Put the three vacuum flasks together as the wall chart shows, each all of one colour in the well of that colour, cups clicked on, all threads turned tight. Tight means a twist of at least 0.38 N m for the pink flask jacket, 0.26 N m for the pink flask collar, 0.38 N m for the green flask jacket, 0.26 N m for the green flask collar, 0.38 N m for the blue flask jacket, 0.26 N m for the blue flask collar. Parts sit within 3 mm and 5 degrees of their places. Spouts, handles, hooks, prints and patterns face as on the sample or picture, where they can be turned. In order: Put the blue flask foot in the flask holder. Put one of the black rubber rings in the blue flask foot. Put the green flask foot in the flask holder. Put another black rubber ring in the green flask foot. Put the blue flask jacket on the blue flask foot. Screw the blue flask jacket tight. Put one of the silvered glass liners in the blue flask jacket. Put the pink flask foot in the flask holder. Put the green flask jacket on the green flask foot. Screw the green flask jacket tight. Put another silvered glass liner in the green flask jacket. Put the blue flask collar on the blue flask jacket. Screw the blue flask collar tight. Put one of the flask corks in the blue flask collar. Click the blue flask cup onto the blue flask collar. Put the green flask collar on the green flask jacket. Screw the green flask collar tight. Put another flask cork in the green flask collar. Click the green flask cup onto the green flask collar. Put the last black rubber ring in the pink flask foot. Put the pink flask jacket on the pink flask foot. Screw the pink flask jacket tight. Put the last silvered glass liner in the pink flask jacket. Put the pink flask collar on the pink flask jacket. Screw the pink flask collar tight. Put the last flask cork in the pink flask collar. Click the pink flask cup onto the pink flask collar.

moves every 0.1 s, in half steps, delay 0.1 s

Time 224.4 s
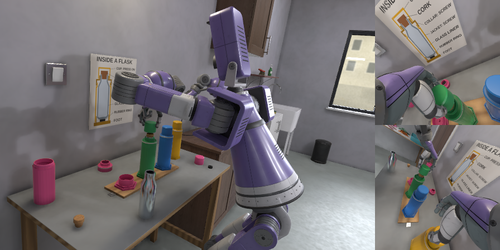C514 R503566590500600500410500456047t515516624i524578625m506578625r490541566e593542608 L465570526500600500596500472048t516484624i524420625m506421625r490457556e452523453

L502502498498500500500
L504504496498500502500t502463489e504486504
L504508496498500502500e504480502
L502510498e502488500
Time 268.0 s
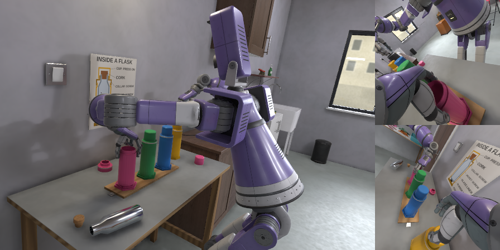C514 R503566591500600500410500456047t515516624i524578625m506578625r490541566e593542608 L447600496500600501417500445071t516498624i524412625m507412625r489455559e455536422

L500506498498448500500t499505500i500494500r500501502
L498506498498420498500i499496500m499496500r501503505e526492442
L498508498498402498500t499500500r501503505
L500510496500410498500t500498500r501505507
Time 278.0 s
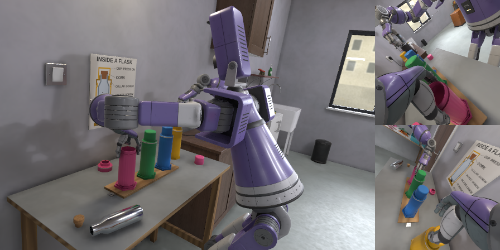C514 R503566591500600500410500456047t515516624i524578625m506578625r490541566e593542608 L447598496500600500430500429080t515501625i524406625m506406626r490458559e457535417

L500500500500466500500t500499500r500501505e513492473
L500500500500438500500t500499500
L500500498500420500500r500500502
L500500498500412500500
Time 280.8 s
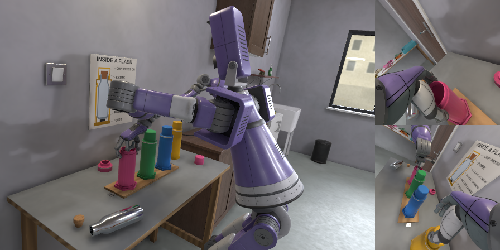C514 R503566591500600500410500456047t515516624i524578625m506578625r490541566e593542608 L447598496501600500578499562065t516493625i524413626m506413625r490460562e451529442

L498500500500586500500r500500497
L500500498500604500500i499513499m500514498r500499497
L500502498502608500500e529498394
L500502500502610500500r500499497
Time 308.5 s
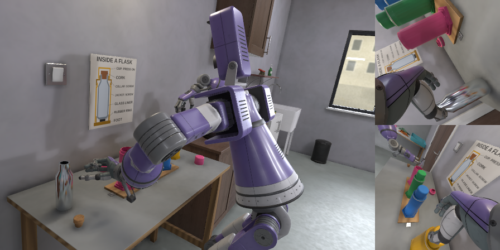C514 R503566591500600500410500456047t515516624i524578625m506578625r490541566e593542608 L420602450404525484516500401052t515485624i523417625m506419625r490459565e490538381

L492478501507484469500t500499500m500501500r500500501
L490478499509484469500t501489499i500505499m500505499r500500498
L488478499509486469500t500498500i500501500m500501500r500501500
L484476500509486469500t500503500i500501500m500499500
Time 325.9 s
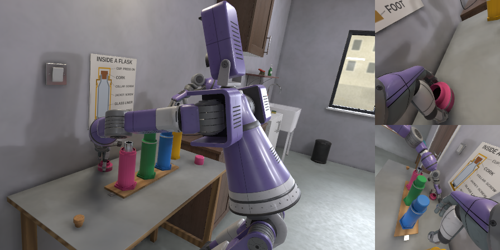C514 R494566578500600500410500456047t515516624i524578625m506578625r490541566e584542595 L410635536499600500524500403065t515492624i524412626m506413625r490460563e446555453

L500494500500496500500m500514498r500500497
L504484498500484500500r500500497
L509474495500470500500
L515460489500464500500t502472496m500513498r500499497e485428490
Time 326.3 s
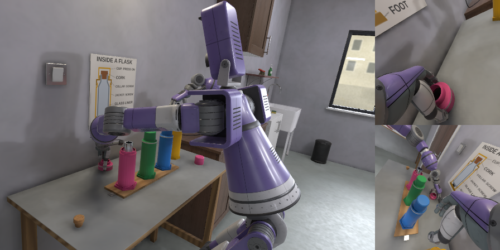C514 R494566578500600500410500456047t515516624i524578625m506578625r490541566e584542595 L411632535499600500535500406065t515493625i524413625m506413625r490460559e445548453

L519448488500466498500e490432483
L526436487500466498500e491444473
L528428481500462500500r500499499e494448463
L533424477500460500500
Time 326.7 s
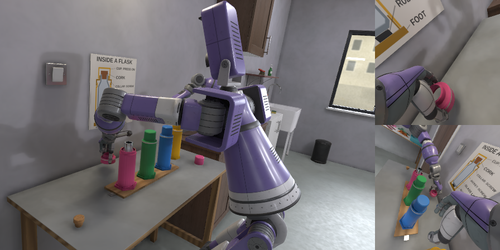C514 R494566578500600500410500456047t515516624i524578625m506578625r490541566e584542595 L416619532499600500558500419064t515492625i524412625m506413625r490459557e443535447

L533422475500462500500
L537426474500462500500r500499499
L537426470500462498500
L536430465498462498500e504456480
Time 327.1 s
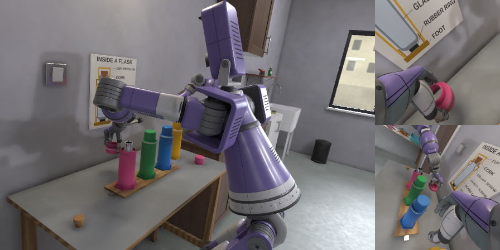C514 R494566578500600500410500456047t515516624i524578625m506578625r490541566e584541595 L424603526499600501579501438064t515492624i524412625m506413625r490457556e442527439

L536432463498462498500e507450489
L538436460498462498500
L539436456500462500500
L539442452498462500500
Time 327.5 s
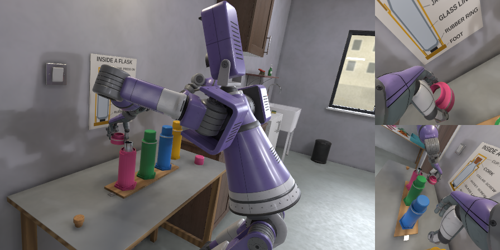C514 R494566578500600500410500456047t515516624i524578625m506578625r490541566e584542595 L432588517499600501593502463064t515492624i524412625m506413625r490457556e444517436

L540444448498462498500
L542448444498460498500e512462485
L542454442498462498500e513462487
L542466442498462498500e511468487
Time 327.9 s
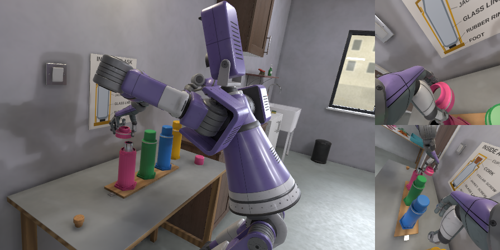C514 R494566578500600500410500456047t515516624i524578625m506578625r490541566e584542595 L440576505498600501600502490064t515492624i524412625m506413625r490457556e446509432

L540486444498462498500e510474497
L530508459498460498500e505486515
L516524482498462498500e499502534
L507526495498474498500
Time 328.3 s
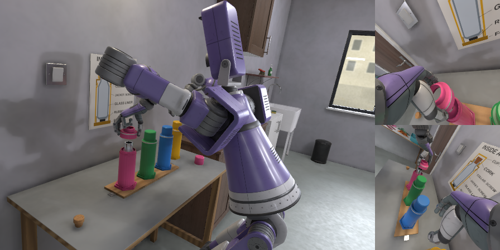C514 R494566578500600500410500456047t515516624i524578625m506578625r490541566e584542595 L447577496499600501598501519064t515492624i524412625m506413625r490457556e447507434

L502512498498488498500
L500502498
hold
hold
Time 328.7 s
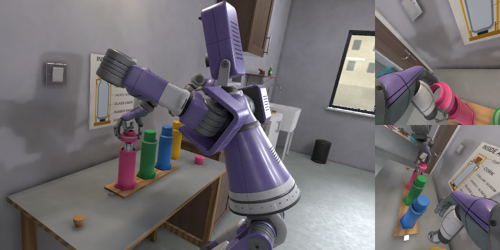C514 R494566578500600500410500456047t515516624i524578625m506578625r490541566e584542595 L447578496499600500597501524064t515492624i524412625m506413625r490457556e447507435

L502504500
L502510498502500498500
L502516496
L500520498502500498500
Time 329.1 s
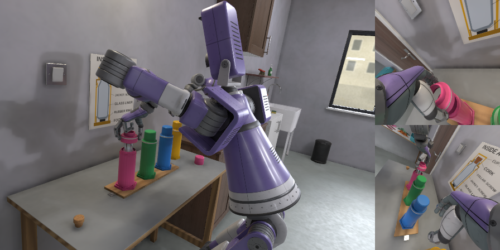C514 R494566578500600500410500456047t515516624i524578625m506578625r490541566e584542595 L447580496500600501597499524064t515492624i524412625m506413625r490457556e447509435

L500524500
L500528500
L500530500
L500530500
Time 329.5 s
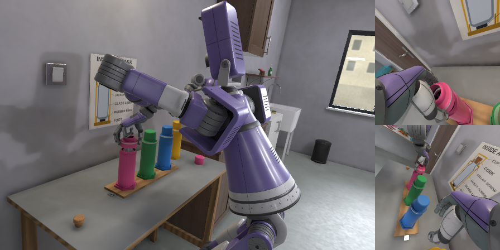C514 R494566578500600500410500456047t515516624i524578625m506578625r490541566e584542595 L447586496501600501597499524064t515492624i524412625m506413625r490457556e445512436

L500526500
L500520500e499504508
L500516500
L500512500
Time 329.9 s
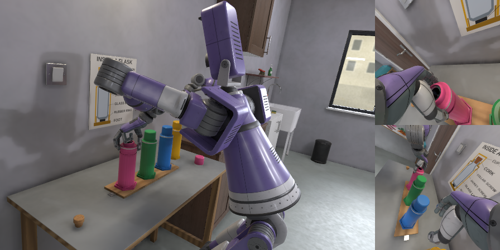C514 R494566578500600500410500456047t515516624i524578625m506578625r490541566e584542595 L447591496500600501597499524064t515492624i524412625m506413625r490457556e445514437

Lt503472496i498514499
hold
L500508500
hold
L500508500500502500500
L500508500500528500500
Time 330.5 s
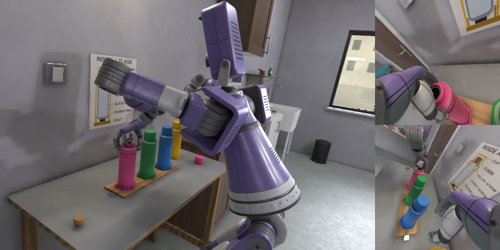C514 R495566578500600500410500456047t515516624i524578625m506578625r490541566e584542595 L447591496500600501597500524064t515492624i523412625m506413625r490457556e445514437

L500508500500564498500
L498508498498594498500e508502406
L498508498500608498500e517510389
L500508500500610498500e524514388
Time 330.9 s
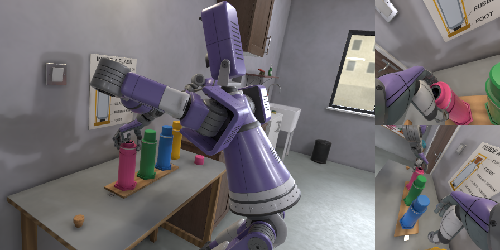C514 R494566578500600500410500456047t515516624i524578625m506578625r490541566e584542595 L447591496501600501596499473064t516493624i523412625m506414625r490457556e447514419

L500508500500610500500e527516398
Re498504500 L500508500500600500500e525508430
L500508498500582498500
L502508498500570498500t501472496i499514500m501512499
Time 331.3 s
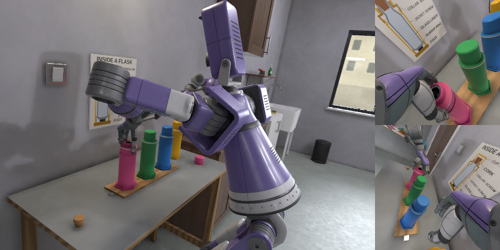C514 R494566578500600500410500456047t515516624i524578625m506578625r490541566e584542595 L446591496501600499552499415064t516493624i523412625m506414625r490457556e451515404

L500508500500564498500e503504488
L500508500500562498500e496520496
L500508500500562498500e490542499
Re500502500 L500508500500562500500e488554501
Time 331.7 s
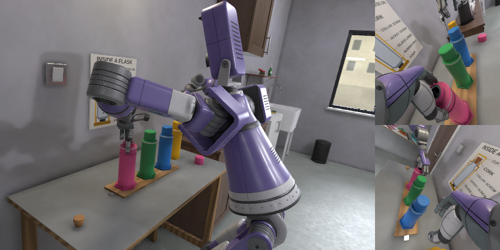C514 R494566578500600500410500456047t515516624i524578625m506578625r490541566e584542595 L446591496501600499507499400065t516492624i523412625m506413625r490457556e451519402

Re500504500 L500510500498572500500e483562512
L502508500498586498500e476564534
L502508500500596498500t500473497e475542552
L502508500500606498500e470528577
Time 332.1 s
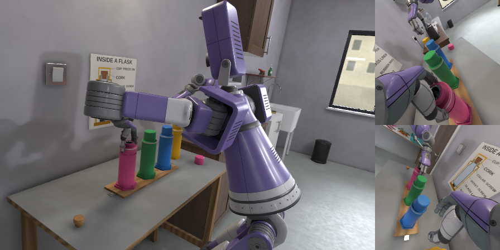C514 R495566578500600500410500456047t515516624i524578625m506578625r490541566e584542595 L446591496500600499452499412065t516492624i523412625m506413625r490457556e447530408

L502508500498608500500e473514588
L504508500498602500500e479508590
L502508500498584500500t501483499i499509500m500508500
L502506500498546498500t501497500i500501500m500501500
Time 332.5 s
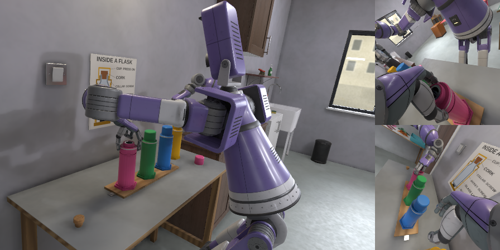C514 R494566578500600500410500456047t515516624i524578625m506578625r490541566e584542595 L447591497500600499405499469065t515493624i523413625m506413625r490457556e443532426

Lt501500500i500499500m500499500
L500504498t500501500i500498500m500498500
Lt500501500i500497500m500497500
Lt500501500i500497500m500497500
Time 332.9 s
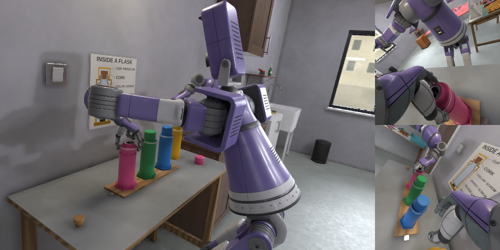C514 R494566578500600500410500456047t515516624i524578625m506578625r490541566e584542595 L447591496500600499402500480069t515495624i523411625m506411625r490457556e442532428

Lt500508500i500493500m500493500r500501503
Lt500507500i500496500m500496500r500502506
L500500500500484500500t500504500i500499500r500502508
L500500500500452502500t500499500
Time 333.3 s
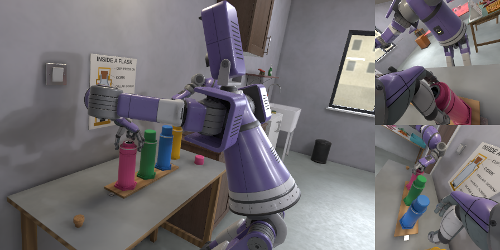C514 R494566578500600500410500456047t515516624i524578625m506578625r490541566e584542595 L447592496500600498402500479082t515502624i523405625m506406625r490459560e442532427

L500500500502420502500r500500504e514492427
L500500498502402500500
L500500498502396500500
L500500500502400500500r500500501e527478428
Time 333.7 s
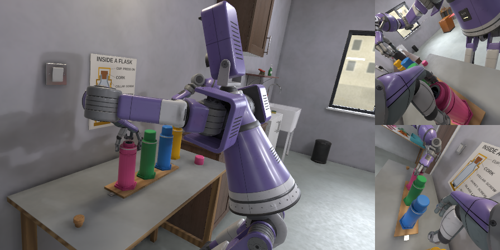C514 R494566578500600500410500456047t515516624i524578625m506578625r490541566e584542595 L447592496500600498432499426080t515501624i523406625m506406625r490459565e446531410

L500500500502410500500
Re500502500 L500500500500420500500e520468464
L502500498500426498500
L502498498500430500500e511470487
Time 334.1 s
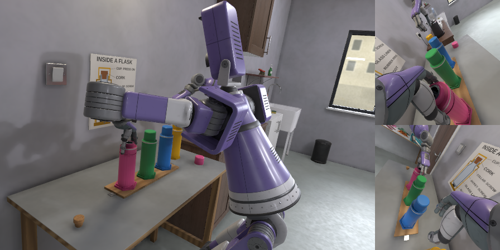C514 R494566578500600500410500456047t515516624i524578625m506578625r490541566e584543595 L447592496500600499491499400080t515501624i523406625m506406625r490459566e451524401

Re500498500 L502500500500430500500
L502500502500428500500
L500498502502428500500
L498504500500416502500
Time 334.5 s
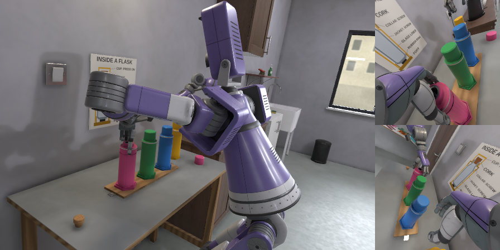C514 R494566578500600500410500456047t515516624i524578625m506578625r490541566e584542595 L447592496501600499541498409080t515501624i523406625m506406625r490459566e451522403

L498500500500402502500
L498498502502394502500e468496591
L500498502500390502500
L500500502498398502500e476496612
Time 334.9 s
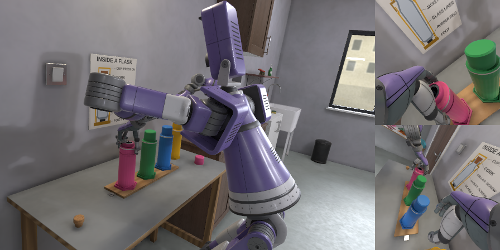C514 R494566578500600500410500456047t515516624i524578625m506578625r490541566e584542595 L447592496501600501592500460080t515501624i523406625m506406625r490459566e445522420

L500502500498412500500t500498500i500501500m500501500
L500500498498432500500t500494500i500505500m500505500e495500570
L500500500498458500500
L500500500498478500500t500495500i500505500m500505500
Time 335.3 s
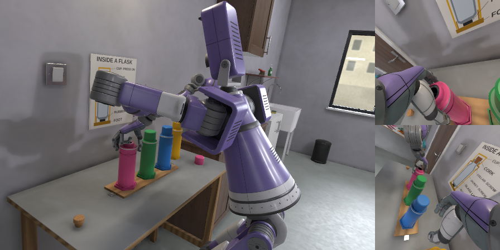C514 R494566578500600500410500456047t515516624i524578625m506578625r490541566e584542595 L447592496500600500598500518073t515497624i523409625m506409625r490459566e443522435

L500502500500492500500t500495500i500502500m500502500
L500500500t500486500i500506500m500506500r500500498
Lt501477499i499511500m500510499r500500497
Li499511500m500511499
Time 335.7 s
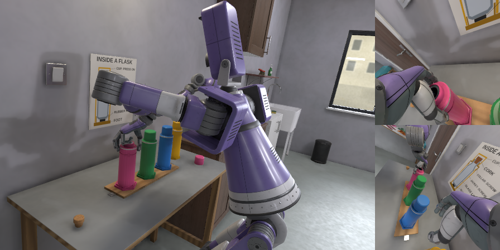C514 R494566578500600500410500456047t515516624i524578625m506578625r490541566e584542595 L447592496500600500597500524067t515493624i524412625m506412625r490459565e443522436

Lt502479498i499512500r500500497
L500500500500528500500t502474497i499514500m500513498r500500497
L500502500500566500500t502473497m500513498e504492440
L500502500500592500500r500500497
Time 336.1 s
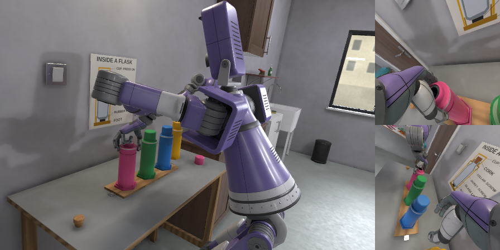C514 R494566578500600500410500456047t515516624i524578625m506578625r490541566e584542595 L447592496500600500600500510065t515493625i523412625m506413625r490459561e443522430

L500502498500606500500i499515499e520502387
L500502500500610500500
L500502500500612500500r500499498
Re500502500 L500502500500600498500e530500425
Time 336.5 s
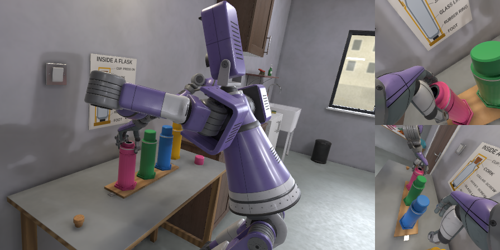C514 R494566578500600500410500456047t515516624i524578625m506578625r490541566e584542595 L447592496500600499577499436065t515493625i524413625m506413625r490459559e448523407

L500502498500584498500e522484458
L500502500500578498500r500499499
L500502500502572498500
L500502500502568500500e498516498
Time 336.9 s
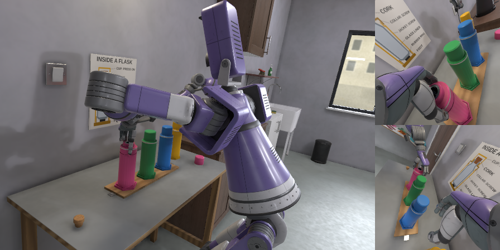C514 R494566578500600500410500456047t515516624i524578625m506578625r490541566e584542595 L447592496501600499525499403065t515493625i524413625m506413625r490458557e452520401

L500502500500566500500e494538501
L500502500500570500500e489550509
L500502500500582500500e484558520
L502502500500592500500
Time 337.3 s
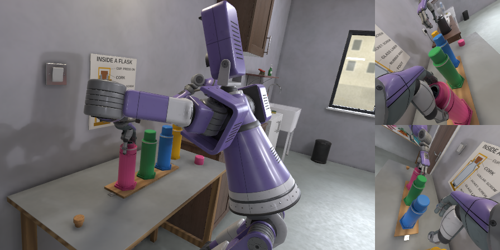C514 R494566578500600500410500456047t515516624i524578625m506578625r490541566e584542595 L447592496500600500474500403065t515493625i524413625m506413625r490458557e449530403

L502502500500602500500
L502502500500608500500
L502502500500606500500
L502502500500596500500t501478498i499511500m500510499r500499499e481506583
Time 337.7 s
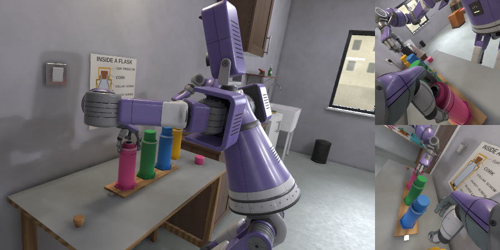C514 R494566578500600500410500456047t515516624i524578625m506578625r490541566e584542595 L447592496500600500415500447065t515493625i524413625m506413625r490458557e444535419

L502500500500562500500t500491500i500504500m500504500r500500499
Lt500501500i500499500m500499500r500501500
L500498498498504500500i500498500m500498500r500501501
Lt500501500i500498500m500498500r500500501
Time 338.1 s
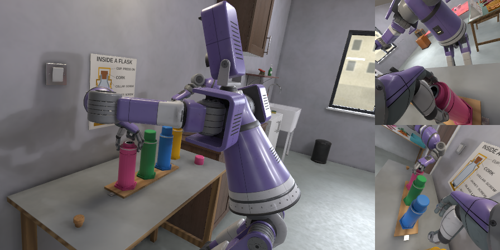C514 R494566578500600500410500456047t515516624i524578625m506578625r490541566e584542595 L447592496500600501402500481068t515495625i524412625m506412625r490458556e442535426

Lt500501500i500497500m500497500
Lt500504500i500495500m500495500r500500501
Lt500505500r500501505
L500500500500492500500r500502506
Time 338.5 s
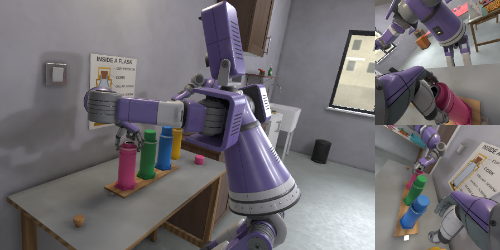C514 R494566578500600500410500456047t515516624i524578625m506578625r490541566e584542595 L447592496501600500402501481075t515498625i524408625m506408625r490458557e442535426

L500500500500464500500t500501500r500502506
L500502498500432502500r500501504e510494439
L500500498500408502500r500500503
L500500498500394500500
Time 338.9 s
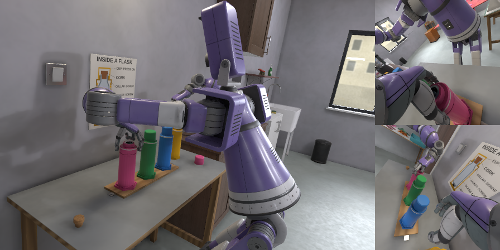C514 R494566578500600500410500456047t515516624i524578625m506578625r490541566e584543595 L447592496500600499414499449079t515501624i524406625m506406625r490460564e445534415

L500498500502398500500e528484424
L500500500502404500500
L500500500502412500500
L500500500500418500500
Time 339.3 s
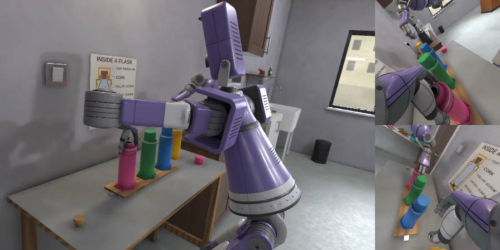C514 R494566578500600500410500456047t515516624i524578625m506578625r490541566e584543595 L447592496500600499472499404079t515500624i524406625m506406625r490460566e450531401

L502500500500422500500
L502500500500422500500
L500500500502422500500
L498500502502418500500
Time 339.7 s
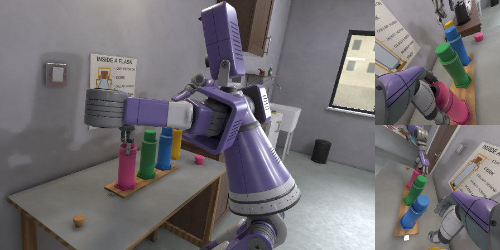C514 R494566578500600500410500456047t515516624i524578625m506578625r490541566e584543595 L447592496500600499529499404079t515500624i524406625m506406625r490460566e451531399

L498500502500408500500
L498498502500398500500e469500571
L498498502500392502500
L498500502500392502500e468500613
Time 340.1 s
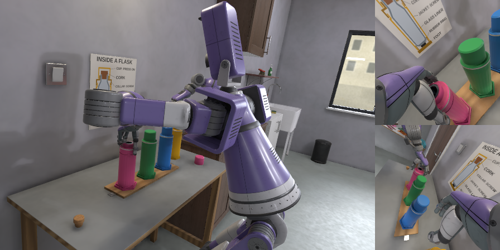C514 R494566578500600500410500456047t515516624i524578625m506578625r490541566e584543595 L447592496501600500584499446079t515500624i524406625m506406625r490460566e445531413

L500502502500400500500
L500500502498414500500t500498500i500502500m500502500e486496595
L500502500496438500500t500496500i500505500m500505500e494482574
L500500500498460502500t500496500i500505500e499474548
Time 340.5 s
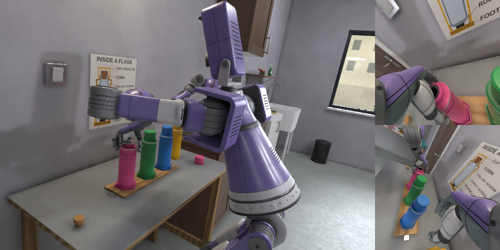C514 R494566578500600500410500456047t515516624i524578625m506578625r490541566e584543595 L447592496500600501599499511077t515499624i524407625m506407625r490460566e442530432

L500500498498480500500t500496500i500505500m500505500
Lt500499500i500501500m500501500
Lt501491500i500504500m500504499r500500499
Lt501480499i499509500m500509499r500500497
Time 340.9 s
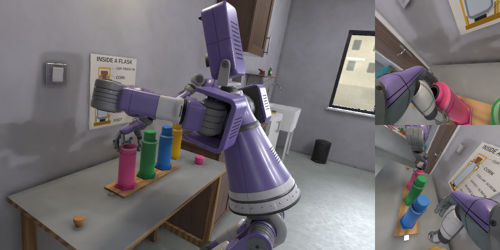C514 R494566578500600500410500456047t515516624i524578625m506578625r490541566e584543595 L447592496500600500597500524070t515496624i524412625m506412625r490460566e442528435

Lt501473498i499513500m500513498
L500500500500504500500t501475498r500500497
L500500500500536500500t502473497i499515499m500515498r500500497
L500500500502572500500e507488432
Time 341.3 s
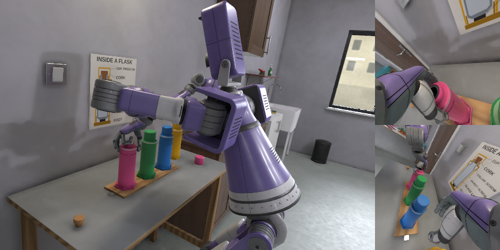C514 R494566578500600500410500456047t515516624i524578625m506578625r490541566e584543595 L447592496500600500598500519065t515493625i524413625m506413625r490460562e442528432

L500500500502594500500t501473497m500514498r500500497
L500500500500608500500r500499497
L500502500500612500500e532502387
L502502498500608498500
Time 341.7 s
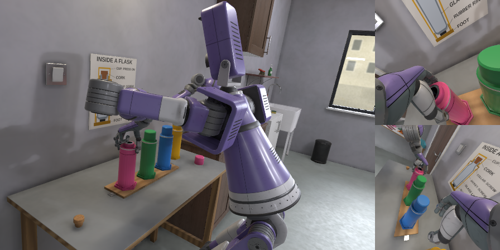C514 R494566578500600500410500456047t515516624i524578625m506578625r490541566e584543595 L447592496500600499586500450065t515494625i524413625m506414625r490459558e447527410

L502502498500598498500r500499498e529492429
L500502498502588498500
L500502500500580498500
L500502500500574498500
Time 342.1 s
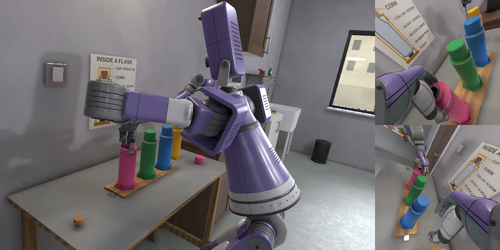C514 R494566578500600500410500456047t515516624i524578625m506578625r490541566e584543595 L447592496500600500533500406065t515494625i524413625m506414625r490458556e451526400

L498502500500574498500
L498502500500574500500e490518517
L500502500500580500500e483544526
L502502500500590500500
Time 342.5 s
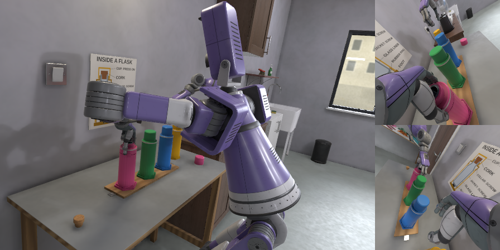C514 R494566578500600500410500456047t515516624i524578625m506578625r490541566e584543595 L447592496500600499478499402065t515494625i524413625m506414625r490458556e449530403

L502502498500596500500
L502502500500606500500
L500502500500606500500
L500502500500602500500t501474497m501513498r500499500e478504594
